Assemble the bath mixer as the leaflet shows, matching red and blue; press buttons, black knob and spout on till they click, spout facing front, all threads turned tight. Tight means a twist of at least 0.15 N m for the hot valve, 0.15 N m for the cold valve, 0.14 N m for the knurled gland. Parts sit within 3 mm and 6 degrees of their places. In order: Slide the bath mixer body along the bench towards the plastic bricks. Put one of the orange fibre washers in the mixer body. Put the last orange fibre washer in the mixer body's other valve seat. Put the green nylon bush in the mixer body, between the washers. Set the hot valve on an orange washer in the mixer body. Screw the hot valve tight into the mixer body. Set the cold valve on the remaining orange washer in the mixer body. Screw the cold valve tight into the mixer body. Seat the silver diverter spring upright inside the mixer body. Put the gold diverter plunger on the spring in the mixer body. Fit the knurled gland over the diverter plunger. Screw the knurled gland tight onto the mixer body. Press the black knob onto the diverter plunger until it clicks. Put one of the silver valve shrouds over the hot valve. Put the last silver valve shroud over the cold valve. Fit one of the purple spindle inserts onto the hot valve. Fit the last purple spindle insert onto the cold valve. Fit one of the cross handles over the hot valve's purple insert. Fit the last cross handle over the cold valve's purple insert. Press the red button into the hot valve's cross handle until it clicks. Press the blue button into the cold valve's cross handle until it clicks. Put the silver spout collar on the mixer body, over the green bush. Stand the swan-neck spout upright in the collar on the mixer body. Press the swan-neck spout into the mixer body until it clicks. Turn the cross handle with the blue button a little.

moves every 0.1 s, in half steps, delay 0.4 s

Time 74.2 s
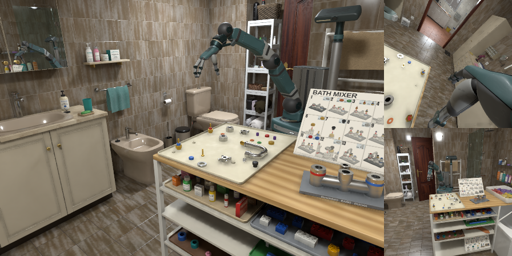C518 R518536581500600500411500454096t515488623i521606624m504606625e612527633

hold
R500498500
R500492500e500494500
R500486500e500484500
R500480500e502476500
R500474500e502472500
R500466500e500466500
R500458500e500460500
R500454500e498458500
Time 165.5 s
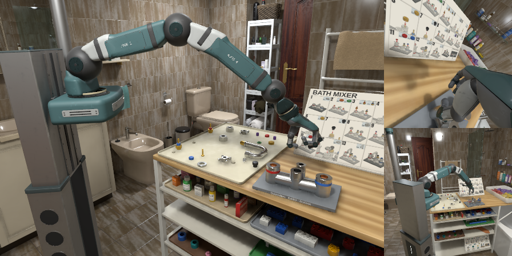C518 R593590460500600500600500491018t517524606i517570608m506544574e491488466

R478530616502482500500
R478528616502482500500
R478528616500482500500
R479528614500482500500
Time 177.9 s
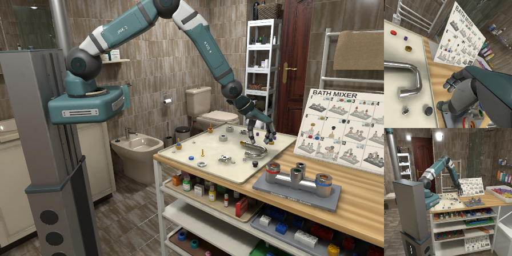C518 R562590487501600500600499507033t515523625i523571626m506571625e482466478

R455504610502478500500t500499500i501500500m500500501
R453504610502478500500t500498500i501500500m500501500
R453502610500478502500t500497501i500501501
R453502610500478502500
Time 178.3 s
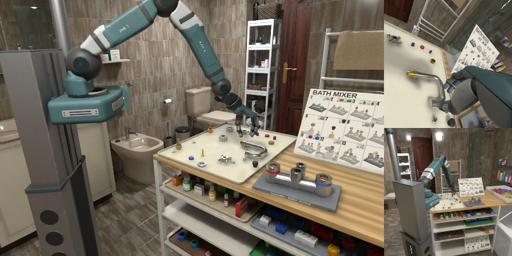C518 R553591509500600499598500522029t515525624i523570625m506569625e479464489

R455504610502478500500
R455504610502478500500
R453504610500478500500
R451504610500478500500
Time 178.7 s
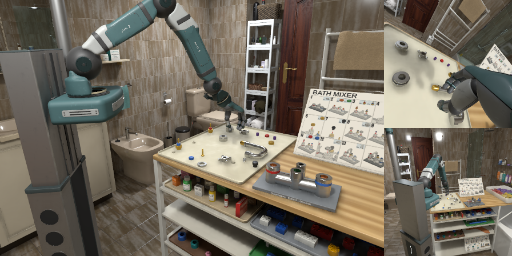C518 R544592531500600499593500537028t515525624i524569625m506568625e475464500

R451504608502480500500
R453504608502480500500
R455504606500480500500
R456506598500482500500
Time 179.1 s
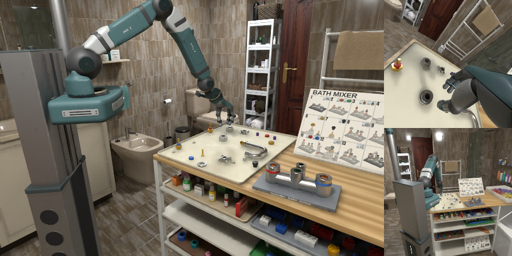C518 R535592553500600499586500552029t515525625i524569626m506569625e471466511

R467512571500486500500
R480520540
R492516517502498500500
hold
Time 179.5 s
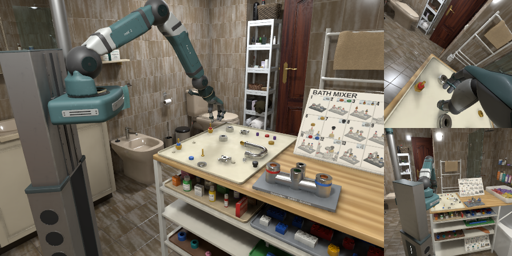C518 R526593575500600500577500564029t515525625i524569626m506569625e467469521

hold
hold
hold
R496514502
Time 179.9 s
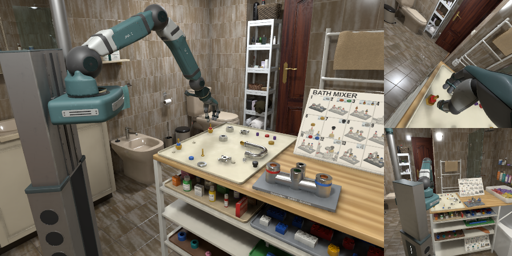C518 R522597585500600500573501569029t515525625i524569626m506569625e465474526

R493526505500498500500
R495532506
R498530502
R498528498
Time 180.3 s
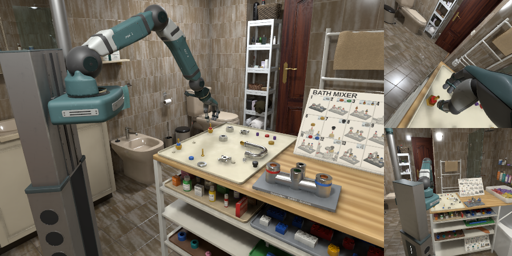C518 R522597585500600500573500569029t515525625i524569626m506569625e465474526

R498526498
R500526500
R500524500
R500516500
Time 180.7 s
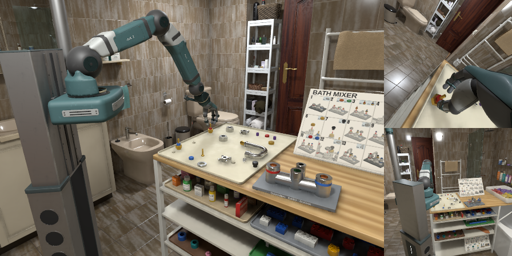C518 R521603586500600500572500569029t515525625i524569626m506569625e466478528

hold
hold
hold
Rt500506500i500494500m500496500
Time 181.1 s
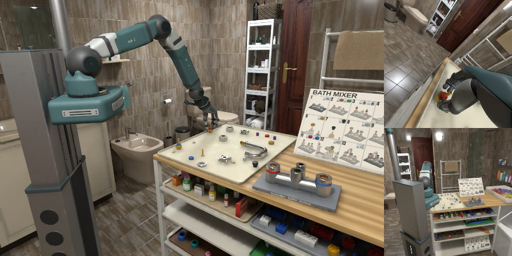C518 R521608586500600500572500569029t515525625i524569626m506569625e467482529

hold
Rt500506500i500494500m500496501
Rt500501500i500494500m500496501
Rt500499500i500494500m500495500
Rt500501499i500498499m500499499
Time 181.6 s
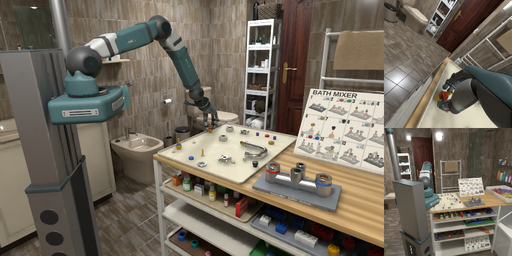C518 R521609586500600500572500569024t515527625i524566626m506567625e467483529

Rt500507498i500498498m500498498
Rt501509498i499498498m500498498
Rt501508498m500497499
Rt501508499i499497500m500496499
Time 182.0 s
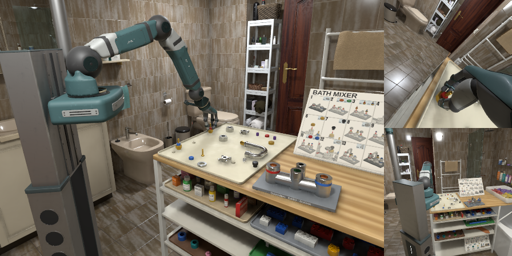C518 R521608586500600500572500569017t515529625i524560626m506562626e467483529

Rt501508498m500495498
Rt501509498i500496499m500494498
Rt501511497i500495498m500493497
R503488494m500492497
R506466482500502500500t501512496
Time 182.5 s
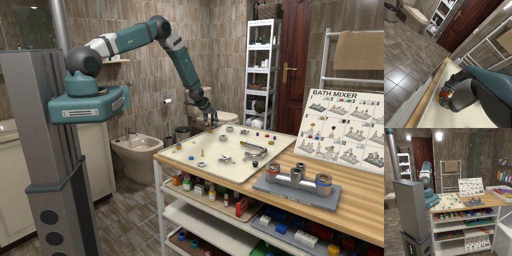C518 R521608586500600500572500569014t515532624i523559625m506563625e467483529

R516454459500508500500
R525456426500514500500
R534464403500518500500
R536468395500520500500
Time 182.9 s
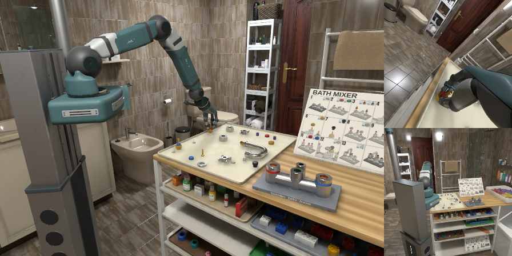C518 R521608586500600500572500569013t515533624i524558625m507563625e467482529

R539470393500520500500
R539472393498520500500
R539472393498520500500
R539472391500522500500
